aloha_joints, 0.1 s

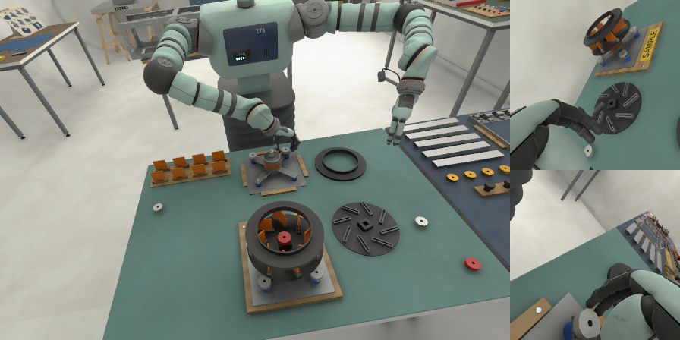R joints 92 31 -105 105 85 -26 9, 353 61 41, 1 -1 -100, -8 100 -1, 37, tips 13 14 105, 20 64 106, 5 64 105. L joints 55 82 -50 100 104 -57 15, 531 333 172, 0 0 -100, -86 51 0, 48, tips 12 -9 104, 20 -69 105, 5 -69 106. Torso joints 256. Base. Camera 1098 -89 644, -74 3 -67, 13 99 -10
[0.955, 1.438, -0.875, 1.750, 1.819, -0.986, 0.261, 0.59, 0.012, -0.009, 0.104, 0.020, -0.069, 0.105, 0.005, -0.069, 0.106, 1.607, 0.545, -1.831, 1.840, 1.481, -0.452, 0.148, 0.46, 0.013, 0.014, 0.105, 0.020, 0.064, 0.106, 0.005, 0.064, 0.105, 0.256, 0.000, 0.000, 0.000]

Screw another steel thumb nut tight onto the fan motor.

[0.957, 1.435, -0.876, 1.749, 1.816, -0.988, 0.265, 0.59, 0.012, -0.009, 0.104, 0.020, -0.069, 0.105, 0.005, -0.070, 0.106, 1.487, 0.519, -1.664, 1.682, 2.073, -0.749, -0.622, 0.45, 0.013, 0.014, 0.104, 0.020, 0.064, 0.106, 0.005, 0.064, 0.105, 0.256, 0.000, 0.000, 0.000]
